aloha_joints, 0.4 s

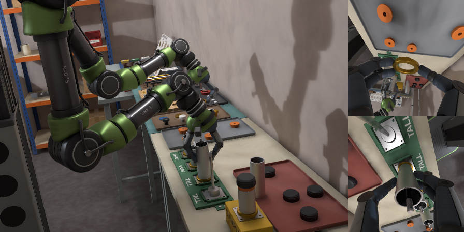R joints -25 -7 114 -27 -81 -131, 438 -103 930, -3 4 -100, -90 43 5, 31, tips 0 -24 144, 12 24 146, -12 24 146. L joints 17 17 90 35 -82 166, 580 253 976, -15 -43 -89, 98 -17 -8, 41, tips 0 30 129, 12 -30 130, -12 -27 130. Torso joints 729. Base. Camera 68 -1099 1439, 27 91 -33, 94 -31 -10
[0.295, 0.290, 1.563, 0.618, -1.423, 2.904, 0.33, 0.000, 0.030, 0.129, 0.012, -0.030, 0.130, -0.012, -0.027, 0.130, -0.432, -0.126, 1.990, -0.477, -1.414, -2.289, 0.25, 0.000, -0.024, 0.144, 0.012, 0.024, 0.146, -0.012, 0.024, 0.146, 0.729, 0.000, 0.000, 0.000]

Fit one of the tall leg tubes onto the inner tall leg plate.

[0.161, 0.262, 1.661, 0.645, -1.532, 2.890, 0.20, 0.000, 0.019, 0.126, 0.012, -0.019, 0.126, -0.012, -0.018, 0.127, -0.432, -0.126, 1.991, -0.477, -1.415, -2.290, 0.33, 0.000, -0.030, 0.144, 0.012, 0.030, 0.146, -0.012, 0.030, 0.147, 0.729, 0.000, 0.000, 0.000]
